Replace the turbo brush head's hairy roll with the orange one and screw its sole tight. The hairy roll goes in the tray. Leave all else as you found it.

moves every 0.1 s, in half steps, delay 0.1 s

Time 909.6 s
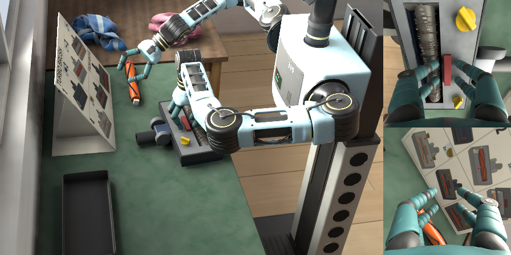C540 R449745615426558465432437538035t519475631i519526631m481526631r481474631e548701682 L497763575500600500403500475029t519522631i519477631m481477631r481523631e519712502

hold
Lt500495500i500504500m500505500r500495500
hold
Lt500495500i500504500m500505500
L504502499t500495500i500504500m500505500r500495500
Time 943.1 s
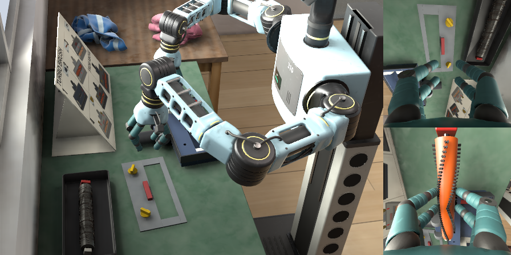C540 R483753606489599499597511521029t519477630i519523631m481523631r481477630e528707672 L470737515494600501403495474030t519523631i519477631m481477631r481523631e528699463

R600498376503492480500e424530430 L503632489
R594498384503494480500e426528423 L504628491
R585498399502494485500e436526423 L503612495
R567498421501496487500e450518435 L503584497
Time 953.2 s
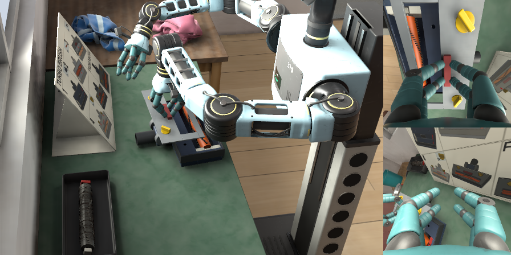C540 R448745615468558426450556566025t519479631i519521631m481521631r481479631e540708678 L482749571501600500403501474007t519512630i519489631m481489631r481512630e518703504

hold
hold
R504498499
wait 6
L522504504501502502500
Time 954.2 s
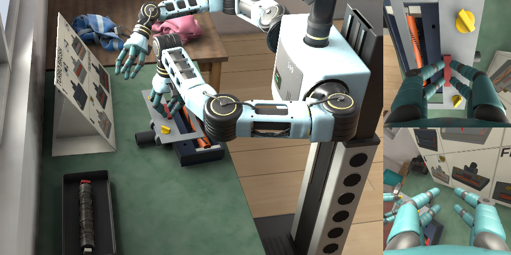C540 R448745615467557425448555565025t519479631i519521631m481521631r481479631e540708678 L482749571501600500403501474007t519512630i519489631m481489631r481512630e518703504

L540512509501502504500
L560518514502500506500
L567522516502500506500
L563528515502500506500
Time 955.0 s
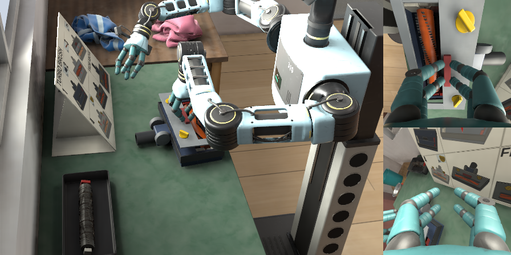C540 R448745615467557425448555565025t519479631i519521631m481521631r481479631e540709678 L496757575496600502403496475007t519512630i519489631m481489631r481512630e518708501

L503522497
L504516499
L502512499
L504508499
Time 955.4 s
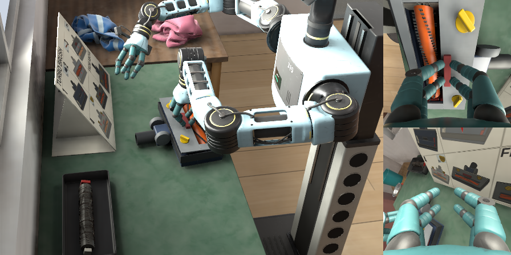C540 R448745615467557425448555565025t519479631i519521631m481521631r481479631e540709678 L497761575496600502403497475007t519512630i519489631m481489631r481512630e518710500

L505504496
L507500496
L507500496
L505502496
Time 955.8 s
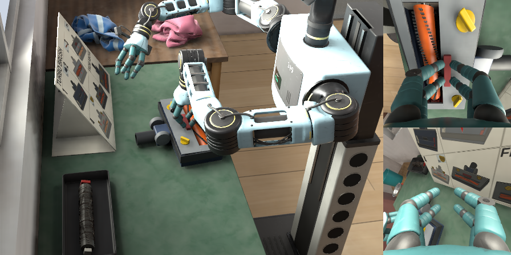C540 R448745615467557425448555565025t519479631i519521631m481521631r481479631e540709678 L497762575496600502403497475007t519512630i519489631m481489631r481512630e518711500

L503504497499500498500
L501504498499500496500
L501506498499500496500
L501506498499500496500t500475486r500462471
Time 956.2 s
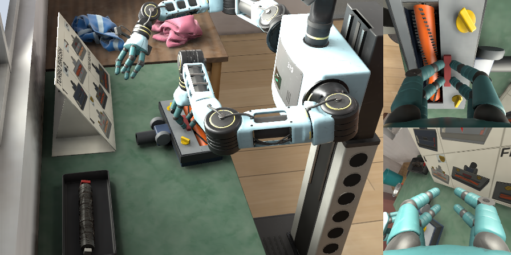C540 R448745615467557425448555565025t519479631i519521631m481521631r481479631e540708678 L497763575498600501403498475007t519512630i519489631m481489631r481512630e519711500

L501506498499500496500
hold
hold
hold
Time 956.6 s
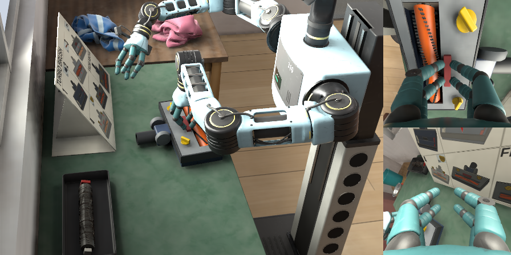C540 R448745615467557425448555565025t519479631i519521631m481521631r481479631e540708678 L497764575500600501403500475008t519512630i519488631m481489631r481513630e519711501

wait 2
Lt500487495i500522489m500522489r500478489
Lt500501500i500501500m500501500r500501500
L501502498t500502500i500498500m500498500r500502500
Lt500504500i500496500m500496500r500504500
Lt500505500i500493500m500493500r500505500
Lt500507501i500493500m500492500r500507501
Lt500508501i500495500m500495500r500508501
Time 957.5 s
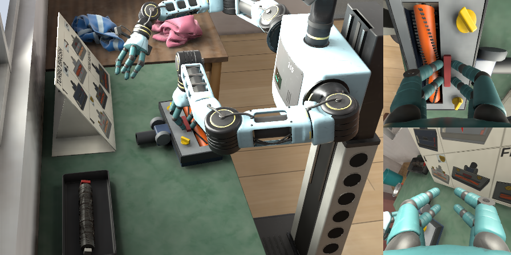C540 R448745615467557425448555565025t519479631i519521631m481521631r481479631e540709678 L497764575500600501403500475014t519515630i519484631m481485631r481515630e519711501

Lt500508501i500498500r500507501
R509500495509496502500 L501488498502498499500t500507501r500506501
R521502488521488507500 L501464496502494499500r500505501
R540504478539478512500 L498450484500478500500t500501501i500499500m500499500r500501501
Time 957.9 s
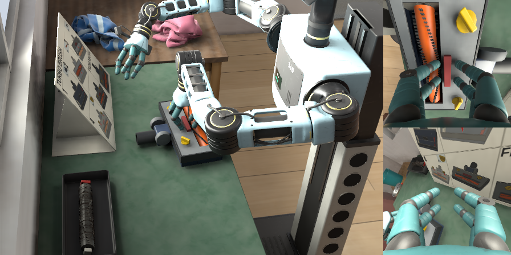C540 R448745615467558425447554565025t519479631i519521631m481521631r481479631e540708678 L497763575500600501403500475027t519523631i519480631m481480631r481522631e519711501

R558504471553466518500 L494456466500452500500t500498500r500498500
R571508465564456519500 L491472453500430500500t500497500
R576510461568448518500 L486480444499418498500t500497500
R576512460568444514500 L485484442499412498500
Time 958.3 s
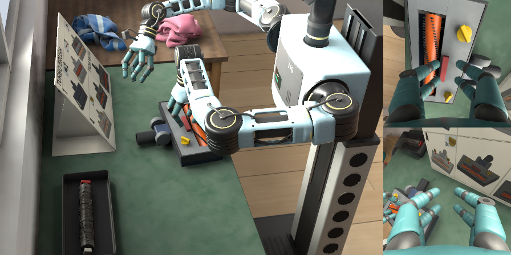C540 R458747611474576441429527565025t519479631i519521631m481521631r481479631e540706679 L496756570499600501414500448027t519522631i519479631m481479631r481522631e518709495

R574512462567440508500 L485486440498412499500r500499500
R574510462566438504500e446510470 L486488444498414501500
R576510461564436498500e437514462 L486488446498420501500
R574510462560436493500e431510455 L489490455500432500500
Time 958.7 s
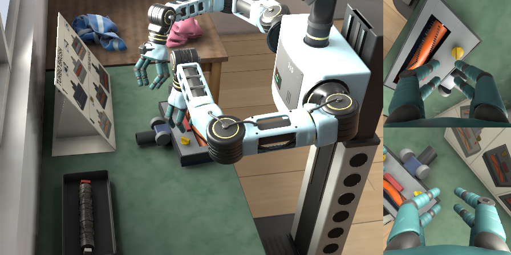C540 R471750605485593467409501542025t519479631i519521631m481521631r481479631e533708675 L493754560499600500451500413026t519521631i519479631m481479631r481521631e519709487

R571510463555438488500e429514448 L492490465500450500500
R560508468545446489500 L496494478500468500500
R545506477534458488500
R531504485523474491500
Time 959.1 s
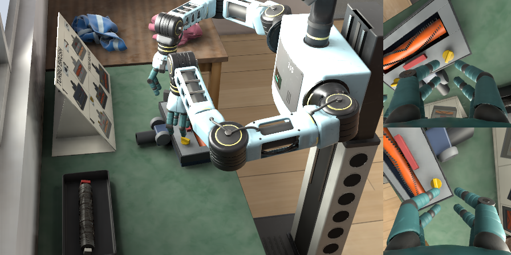C540 R481752601495599491401496512025t519479631i519521631m481521631r481479631e525709669 L491753555499600500476500403026t519521631i519479631m481479631r481521631e520709484

R518502491511486495500
hold
L503500497500500500500
hold
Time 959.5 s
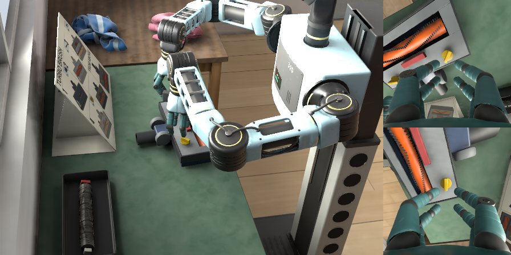C540 R485753599499600500400499500025t519479631i519521631m481521631r481479631e521710665 L491753554499600500479500402026t519521631i519479631m481479631r481521631e520709484

hold
hold
hold
L502498499
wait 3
R504512499t500503500i500497500m500497500r500503500 L504504499500514500500t500497500i500503500m500503500r500497500
R504524499500502500500t500506498i500490497m500491497r500509498 L504510501500528500500t500494498i500509497m500509497r500491497
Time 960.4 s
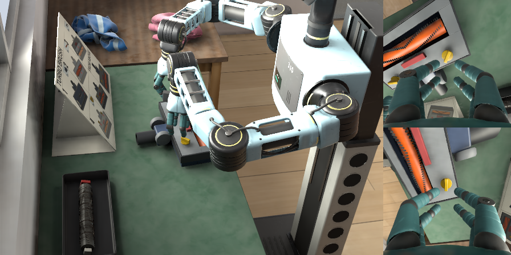C540 R485753599500600500400500500025t519479631i519521631m481521631r481479631e521710665 L491753554499600500478500402026t519521631i519479631m481479631r481521631e520709484

R504534499t500502500i500498500m500497500r500502500 L507516504500544500500t500498500i500503500m500503500r500497500
R505536496500504500500t500507498i500488496m500488496r500511497 L507520504500552500500t500493497i500511496m500511496r500489496
R506532498t500498501i500502501m500502501r500498501 L507526504500546500500t500501501i500498501m500498501r500502501
R505528496500504500500t500503501i500498501m500498501r500502501 L505530503500532500500t500497501i500502501m500503501r500498501
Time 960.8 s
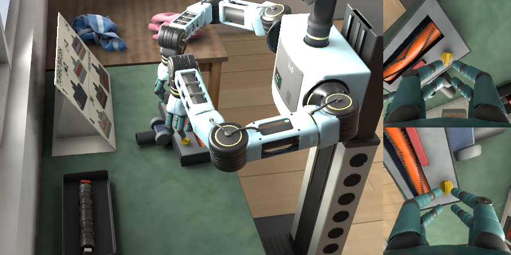C540 R485758599500600500400500502011t519485630i519513629m481513629r481486629e522711665 L492756555500600500455500411012t519515630i519486629m481486629r481514629e520710484

Ri500500502m500500502r500501502 L504532501500518500500i500500502r500500502
R502508499i500498501 L504528499t500496500i500502501m500503501r500498501
Rt500505500i500496500m500497500r500504500 L502520499t500495500i500504500m500504500r500496500
Rt500503499i500496499m500497499r500503499 L501510498500500500500t500496499i500504499m500505499r500496499
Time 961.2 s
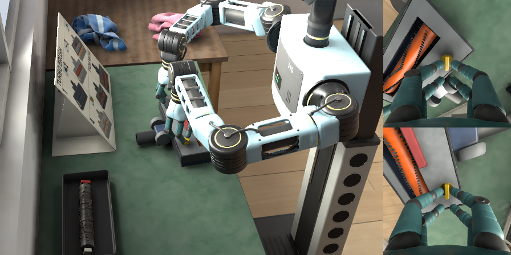C540 R485761599500600500400500503010t519486631i519513631m481513631r481487631e522713665 L492761556500600500445500416010t519513631i519487631m481488631r481513631e520711485

Rt500505498i500492497m500493497r500507497 Lt500488495i500518492m500518492r500482492
Lt500490496i500515494m500514494r500486494
Lt500495498i500507497m500504498r500496498
Lr500497499
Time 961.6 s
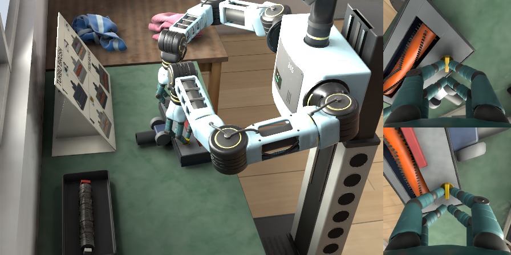C540 R485761599500600500400500503006t519489630i519512631m481507628r481493629e522713666 L492761555500600500445500416004t519509630i519490630m481494629r481507629e520712485

R504502499i500493497 L502502499t500496498i500508497m500504498r500496498
R504504499 L502504499t500495498i500510496m500506497r500494497
R506504498502514499500 L504506501500514500500t500493498i500511496m500508497r500492497
R510504497502540499500 L507506504500540500500t500492497i500512495m500509496r500491496
R515504496501574498500 L510506507500574500500i500513494m500510495r500490495
R519504493499606498500 L517506510500606500500t500491496i500515494m500511495r500489495
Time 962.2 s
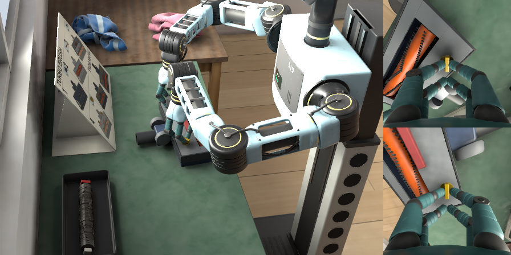C540 R486761599499600500401499511006t518489630i519512630m481507628r481493629e522713666 L492761556500600500439500421003t519509630i519490630m481494629r481506629e520712485

R519504488500626500500 L521506508500628500500t500490496i500516493m500512494r500488494
R520504484502638499500 L524504505502638499500t500489495i500517492m500513493r500487493
R517504480502640499500 L525504501502640499500i500518491m500514492r500486492
R512504478501642498500 L526504497502640499500t500487495i500519491m500515492r500485492
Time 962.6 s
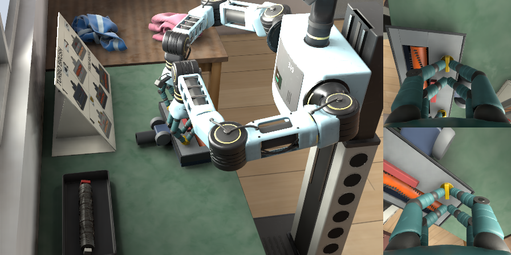C540 R489761597499600500436500577006t518489630i519512630m481507628r481493629e522715665 L496762558500600499401500486003t519509630i519491630m481495629r481506629e520710485

R508504477499642498500 L524504491502640499500t500487494i500520490m500516491r500484491
R504504476499642498500 L523504487500642500500t500486493i500521489m500517490r500483490
R499504475500642500500 L520504484500642500500t500485493i500522488m500518489r500482490
R495504476500642500500 L517504480500642500500
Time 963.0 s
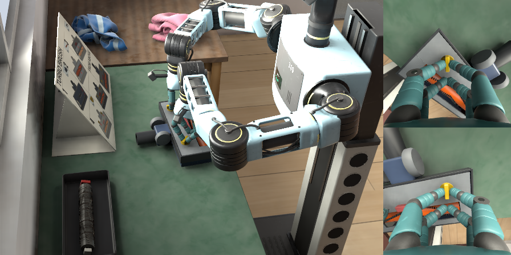C540 R490761594500600500513500599006t518489630i519512630m481507628r481493629e520717662 L499762557499600500422500563002t519509630i519491630m481495629r481506628e520708483

R491504477500642500500e486514479 L512504478499640498500
R486504481500640500500e486510479 L508504477499640498500
R483504484499640498500 L504504476499640498500
R480502489499642498500 L499504475499642498500
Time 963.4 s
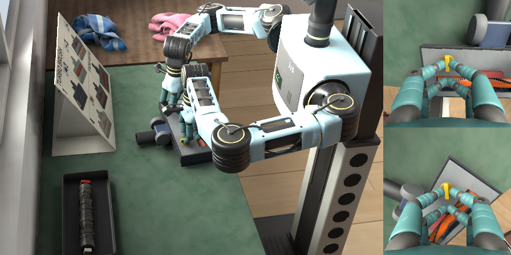C540 R488761590500600500581500558006t518489630i519512630m481507628r481493629e518719659 L501762553499600500493500600002t519509630i519491630m481495629r481506628e521706479

R481502493500632500500 L495504476499632498500
R482502497500614500500t500503499i500494498m500497499r500503499 L494504481499614498500
R489502499500582500500t500502500i500497499m500499500r500501500 L496502487499582498500t500493497i500511495m500509496r500491496
R494500500500548500500t500499500i500501500m500501500r500499500 L499500490500546500500t500499500i500499500m500499500r500499500
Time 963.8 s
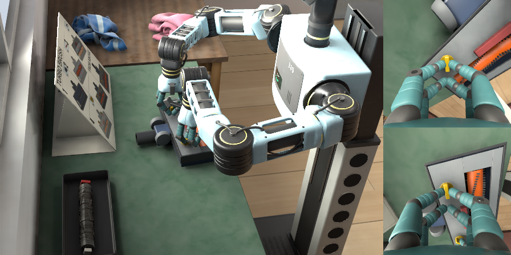C540 R485762589500600500600500496004t518489630i519510630m481507628r481493629e517721657 L500762550500600500556500583002t519509630i519491630m481495629r481506628e522705477

R502494499500504500500t500498500i500502500m500502500r500498500 L503494497500504500500t500502500i500498500m500498500r500502500
R508484498500464500500t500495500i500504500m500505500r500496500 L507484502500464500500t500504500i500496500m500496500r500504500
R514476498498424501500i500504500m500504500r500496500 L509478508500424500500t499506500i500494500m500493500r500507500
R521474500498390501500m500505500r500495500 L510476514500390500500t499507500m500492501r500508501
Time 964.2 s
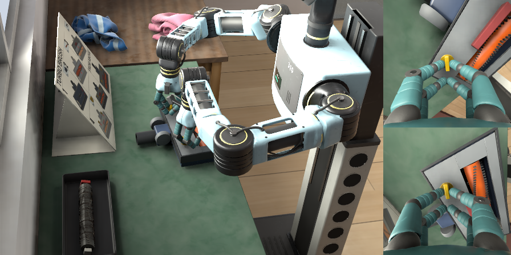C540 R485760589500600500599500489010t518486630i519513630m481510629r481491629e517720657 L500760550500600500561500579008t519512630i519488630m481492629r481509629e522704477

R524482504500368500500t500498501i500503501m500505502r500494502 L510484520500366500500t499505501i500495501m500492502r500507502
R523490508500356500500t500498501i500503501m500505502r500494502 L505490524500356500500r500505502
R520496513500352500500m500504502 L500496523500352500500
R517500516500352500500m500503501r500497501 L496498522500352500500m500498500r500502500
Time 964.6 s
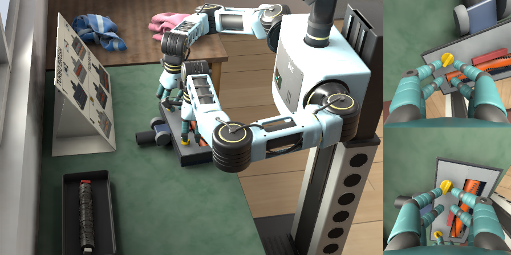C540 R488757590500600500580500561017t518483631i519516631m481515630r481485630e518717659 L501758553500600500490500599019t518518631i519483631m481484631r481516631e521704480

R512500519500352500500t500499500 L491500519500350500500r500502500
R509498523500352500500i500501500 L486500516500350500500m500499500
R504500522499350498500m500501500r500499500 L482502511500350500500
R500504521499350498500 L481504507500352500500
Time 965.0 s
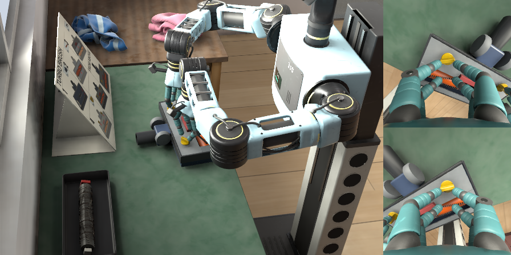C540 R490758593500600500516500599018t518482631i519517631m481517631r481483631e520716662 L499758556500600500424500565020t518518631i519482631m481483631r481518631e520705483

R493512521500350500500 L480512502500352500500
R488518518500352500500 L479518498500352500500
R485520515498362501500t500504500i500496500m500496500r500505500 L481520493500362500500t500495500i500505500m500504500r500496500
R486516510500380500500 L485516492501380502500
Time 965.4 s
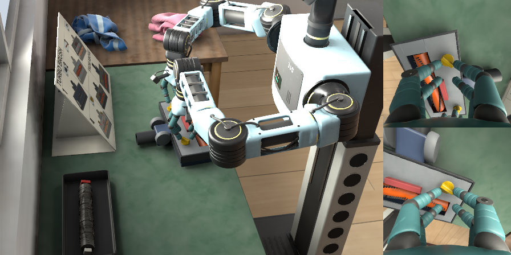C540 R489759597500600500434500575019t518482631i519518631m481518631r481482631e522714665 L495760557500600500401500483020t518518631i519482631m481482631r481518631e520707485

R491510507500412500500t500504500i500496500m500496500 L489510491501412502500t500495500i500505500m500504500r500495500
R496502501500450500500t500504500i500496500m500496500r500505500 L496504495500450500500t500495500i500505500m500504500r500495500
R500500500t500504500i500496500m500496500r500504500 L499500496t500496500i500504500m500504500r500496500
Rt501500500i500499500m500499500r500501500 Lt500495498i500508497m500506498r500494498
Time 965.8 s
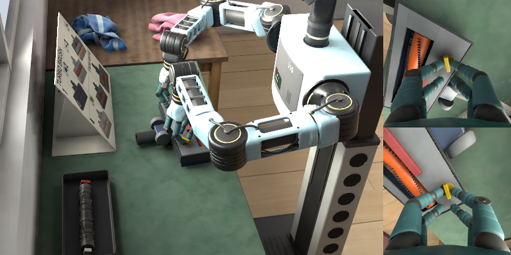C540 R487762599500600500404500528011t518487631i519514631m481514631r481487631e522714665 L493762556500600500426500432010t518513631i519487631m481486631r481513631e520709485

Rt500507497i500487495m500489495r500512495 Lt500485492i500523488m500521489r500479489
Rt500505497i500490496m500492496r500508496 Lt500477486i500535477m500531479r500469479
R502500499500504500500t500506497i500489495m500492496r500508496 L504500499501504502500t500478488i500533479m500524484r500476484
R506500498500528500500t500507497i500487494m500494497r500506497 L506500500501528502500
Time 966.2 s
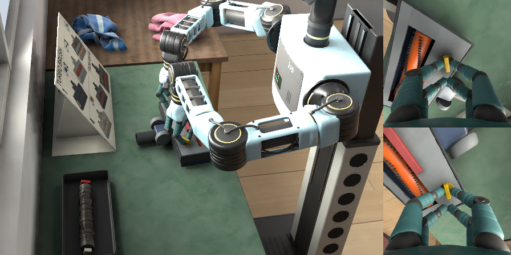C540 R487761599500600500403500525009t518488630i519513631m481507629r481494629e522714665 L493762556501600500428500431009t518513631i519487631m481495628r481505628e520709485

R511500495500556500500i500487494m500493497r500507497 L509500504501556502500t500476487i500534477m500524484r500476484
R516498491500592500500t500507498i500486494m500492497r500508496 L516500506500592500500i500535477
R519498486502616499500t500508497i500485493m500491496r500509495 L520500505500618500500
R518500482502632499500i500483492m500490495r500510494 L523500502500632500500r500476483
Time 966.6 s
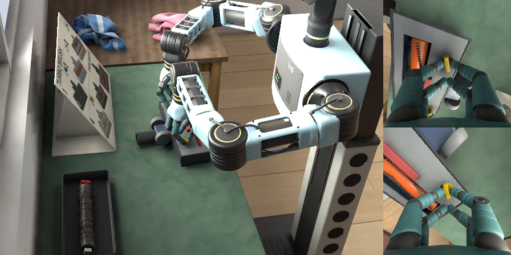C540 R488762598500600500414500550007t518490630i519513631m481507628r481495629e523715666 L494762557500600500412500452009t518513631i519487631m481495628r481505628e520709485

R515500479502638499500t500510496i500482492m500488494r500512494 L525500499501638502500
R510500476500640500500t500511496m500487494r500513494e488506487 L525500493501640502500
R505500476501640502500t500511495i500483492m500486493r500514493e487510485 L524500489501640502500
R499500475501640502500t500512494i500482491m500485492r500515492e484510482 L521500486500640500500
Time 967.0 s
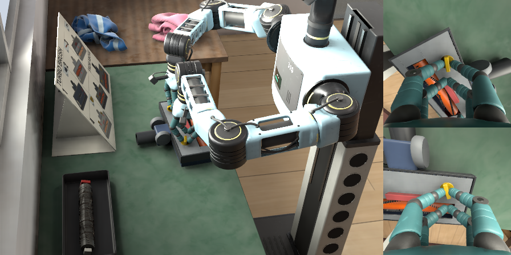C540 R490762595500600500485500599003t518490630i519510630m481506628r481495628e521716663 L498762557500600500408500539009t518513631i519487631m481495628r481505628e520707483

R495500476500640500500t500513494i500480490m500484491r500517491 L518500482500640500500
R492500479500642500500i500479489m500483490r500518490 L513500480500640500500
R488500481500642500500t501514493i500478488m500482490r500519489 L510500478500640500500
R485500485500640500500t501515493i500477488m500481489 L505500476500640500500
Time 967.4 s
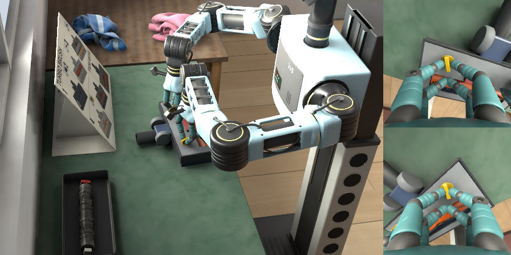C540 R489762591500600500553500585003t518491630i519510630m481506628r481495629e519718661 L500762555500600500456500590009t518513631i519487631m481495628r481505628e520706481

R482500488500640500500t501516492i500476487m500479488r500520488 L502500477500640500500
R481500493500640500500i500475486m500478487r500521487 L497500476500640500500
R480500497502638499500t500517491i500474485m500478486r500522486 L494500479500636500500
R484500501502622499500t500518491i500473484m500477486r500523485 L491500482500622500500
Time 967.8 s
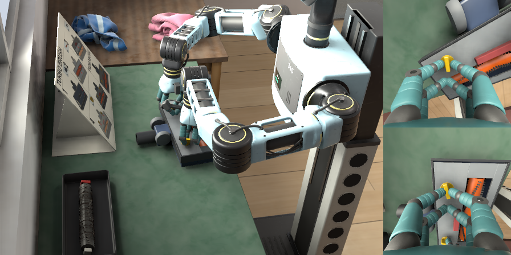C540 R486762589500600499600500508002t519491630i519509630m481506628r481495628e517721657 L500762551500600500545500589009t518513631i519487631m481495628r481505628e521704477

R486498502501600502500t500514493i500479489m500482490r500519489 L492500486500600500500
R492498502501562502500t500505498i500492497m500494497r500507497 L495500491500562500500t500482491i500527485m500517490r500483490
R498496501501526502500t500499500i500501500m500501500r500499500 L498498494499526498500t500495497i500509495m500501499r500499499
R505488496500482500500t500497500i500503500m500503500r500497500 L504488499499480498500t500504500i500496499m500489503r500512503
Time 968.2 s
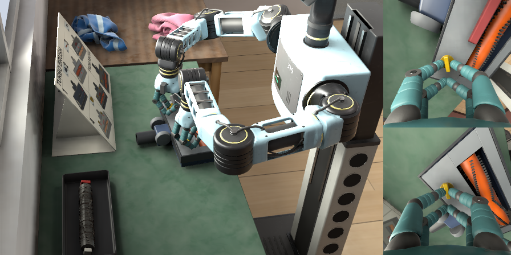C540 R483762590500600500591500458003t518491630i519510630m481506629r481495629e517722657 L499762549500600500583500555009t519513631i519487631m481495628r481505628e522704476

R511478495500444500500t500495500i500505500m500505500r500495500 L509478504500442500500t500505500i500494500m500488503r500513503
R518476497500404500500t500493501i500506500m500507501r500492501 L513474511500404500500t500506501m500489503r500511503
R522480498500376500500m500507502r500491502 L515480516500376500500
R523488502500360500500i500503501m500506502 L512488519500360500500t500501500
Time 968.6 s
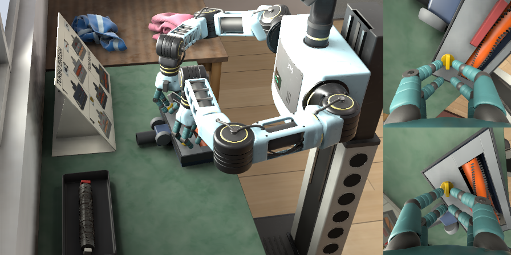C540 R484759589500600500598500481012t518486630i519515630m481511629r481490629e517721657 L500759550500600500567500574017t519517631i519484631m481485630r481516630e522703476

R524494505500352500500m500505501r500495501 L508494521500354500500
R522498510500352500500m500503501 L502498522500352500500
R521498515500350500500 L498500523500352500500
R516498518499352498500r500499500 L493500521500352500500
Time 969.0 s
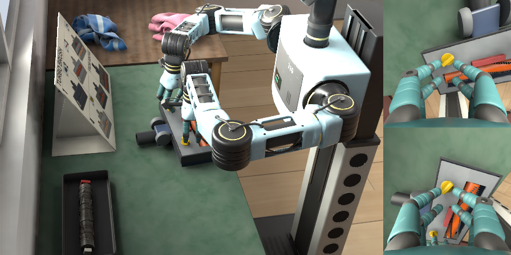C540 R488758590500600500580500560019t518482631i519518631m481517631r481483631e518719659 L501758553500600500491500600020t519518631i519482631m481482631r481518631e521703479

R512500521499352498500 L488500518500350500500
R506502521500352500500 L485502515500350500500
R502506522500350500500 L482508509500350500500
R495514520500350500500 L481514506498352501500
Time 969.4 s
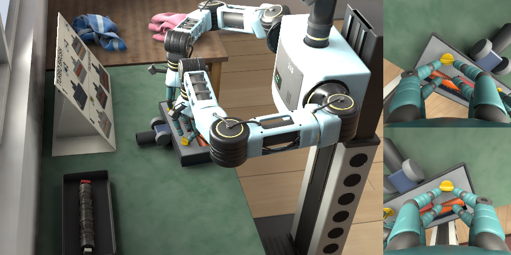C540 R490758594500600500506500600019t518482631i519518631m481518631r481482631e520716663 L499758557500600500418500557020t519518631i519482631m481482631r481518631e520704483

R491520519500354500500t500504500i500495500m500495500r500504500 L479520500498356501500t500495500i500505500m500505500r500495500
R490518515500370500500 L480518497498372501500
R491512511500394500500t500504500i500495500m500495500r500504500 L484514494501394502500t500495500i500505500m500505500r500495500
R493506506500432500500t500504500i500495500m500495500r500504500 L493506496501432502500t500495500i500505500m500505500r500495500
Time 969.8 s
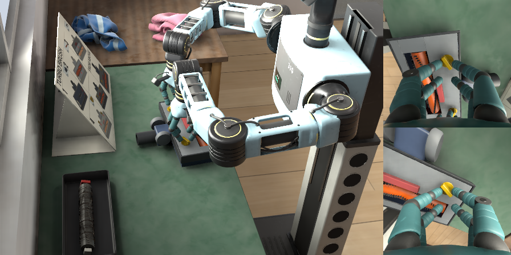C540 R488761597500600500429500571013t518485631i519515631m481515631r481485631e522715665 L495761557501600499403500477014t519515631i519485631m481485631r481515631e519706485

Rt500504500r500504500 Lt500497499i500505498m500505498r500495498
Rt500502499i500496498m500496498r500503499 L501500498500488500500t500495498i500509497m500508497r500492497
R502500499500498500500t500505498i500491496m500493497r500507497
hold
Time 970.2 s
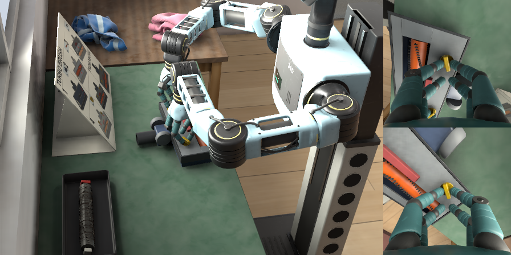C540 R487762598500600500411500547009t519487631i519513632m481510631r481489631e523715665 L494762557500600500414500449009t518512631i519487631m481491630r481510630e519707485

Rr500504498 Lt500496498i500508497
R503500497500514500500t500505498i500490496r500503499 L504500499501516502500
R507500496500540500500t500506497i500489495m500496498r500504498 L509500502501542502500
R512500490500576500500t500507497i500488495m500495497r500505498 L513500501500576500500
